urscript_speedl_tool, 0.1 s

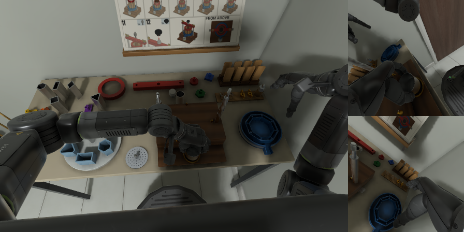R 355 435 335, 0 100 0, -8 0 100, 96, tips 15 -12 123, 21 106 124, 4 106 125, -13 107 122, -28 104 102. L 69 585 218, 1 100 -2, -100 1 -7, 51, tips 15 -14 124, 24 -81 125, 6 -81 125, -10 -43 56, -22 -42 51. Base. Head -4 57. Camera 657, 0 85 53, 100 0 0

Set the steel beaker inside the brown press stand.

speedl(in_tool([0.000, 0.000, 0.000, 0.00, 0.00, 0.00]), a=5) # right
rq_move(0) # right
set_thumb([0.000, 0.000, 0.000]) # right
set_index([0.000, 0.000, 0.000]) # right
set_middle([0.000, 0.000, 0.000]) # right
set_ring([0.000, 0.000, 0.000]) # right
set_little([0.000, 0.000, 0.000]) # right
speedl(in_tool([0.000, 0.000, 0.000, -0.04, 0.03, -0.01]), a=5) # left
rq_move(158) # left
set_thumb([0.000, 0.000, 0.000]) # left
set_index([0.000, 0.000, 0.000]) # left
set_middle([0.000, 0.000, 0.000]) # left
set_ring([0.000, 0.000, 0.000]) # left
set_little([0.000, 0.000, 0.000]) # left
set_base([0.000, 0.000, 0.00])
set_head([0.00, 0.00])
